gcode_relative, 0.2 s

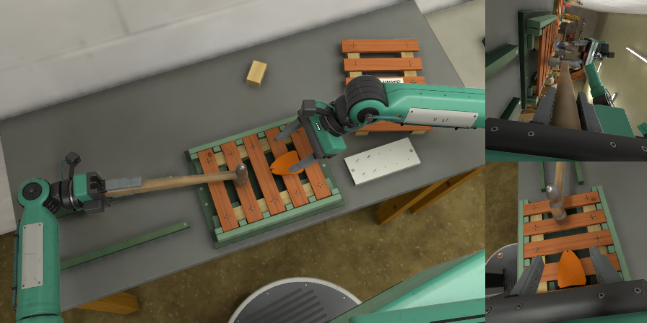R 474 -122 129, 9 65 -75, 99 -13 1, 68. L 558 198 109, -31 -95 -1, 1 -1 100, 32. Base. Camera 198 131 1060, 30 -16 -94, -45 -89 0

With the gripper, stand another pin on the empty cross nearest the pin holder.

T1 G91 G1 X-5.3 Y-30.2 Z-25.7 A2.1 B-0.3 C0.0 S67.9
T2 G91 G1 X0.2 Y-0.2 Z29.2 A0.0 B0.0 C0.0 S0.3
